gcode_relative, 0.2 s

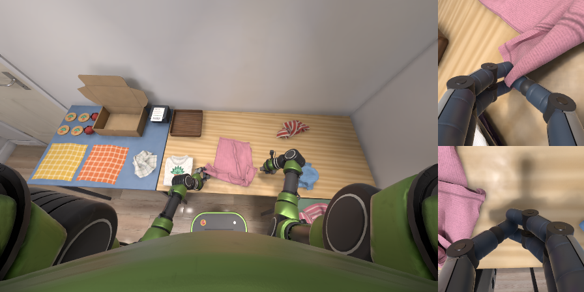R 409 -281 66, 9 0 -100, 0 -100 0, 0, tips 0 -1 142, 12 3 146, -12 1 145. L 413 93 38, 72 -23 -65, -68 -42 -60, 0, tips 0 6 146, 12 -6 147, -12 -5 146. Base. Head 0 63. Camera 95 0 1003, 45 0 -89, 0 -100 0

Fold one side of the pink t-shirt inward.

T1 G91 G1 X1.0 Y1.7 Z0.4
T1 M100 (thumb) 0.0 -3.1 -0.2
T1 M100 (index) 0.0 2.3 0.3
T1 M100 (middle) 0.0 2.1 0.6
